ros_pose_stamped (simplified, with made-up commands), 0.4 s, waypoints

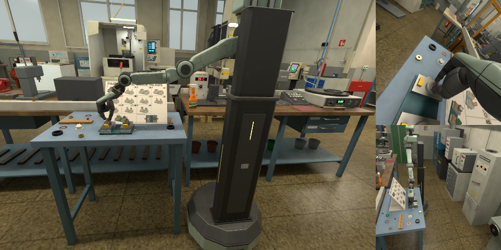R 58 815 949, -1 0 -100, 16 99 0, 3, tips 20 40 148, 22 70 150, 8 53 78, -13 51 69. Base. Camera -1010 499 1320, 92 -16 -37, -15 -99 5
pose: {position: {x: 0.0580, y: 0.8147, z: 0.9487}, orientation: {x: -0.082, y: -0.997, z: 0.000, w: 0.003}}
gripper: {position: 0.0029}
thumb: {thumb_x: 0.0196, thumb_y: 0.0396, thumb_z: 0.1485}
index: {index_x: 0.0218, index_y: 0.0700, index_z: 0.1501}
middle: {middle_x: 0.0081, middle_y: 0.0534, middle_z: 0.0781}
ring: {ring_x: -0.0135, ring_y: 0.0507, ring_z: 0.0693}
base: {forward: 0.0000, left: 0.0000, turn_left: 0.000}

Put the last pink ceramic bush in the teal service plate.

pose: {position: {x: 0.0580, y: 0.8148, z: 0.9488}, orientation: {x: -0.082, y: -0.997, z: 0.000, w: 0.003}}
gripper: {position: 0.0043}
thumb: {thumb_x: 0.0198, thumb_y: 0.0388, thumb_z: 0.1486}
index: {index_x: 0.0217, index_y: 0.0717, index_z: 0.1500}
middle: {middle_x: 0.0081, middle_y: 0.0527, middle_z: 0.0786}
ring: {ring_x: -0.0135, ring_y: 0.0492, ring_z: 0.0697}
base: {forward: 0.0000, left: 0.0000, turn_left: 0.001}
